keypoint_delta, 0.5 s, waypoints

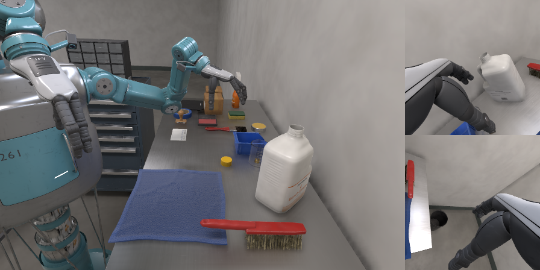R -231 201 363, 0 100 0, 71 0 -70, 96, tips 15 -12 123, 21 106 124, 4 106 125. L 90 262 722, 25 95 -20, -95 28 16, 92, tips 15 7 125, 21 -100 125, 4 -101 125. Camera 1456, 2 47 88, 100 -3 0

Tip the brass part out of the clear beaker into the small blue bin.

R500500500 L537541524580485437546461557t500500500i500501500m500499500
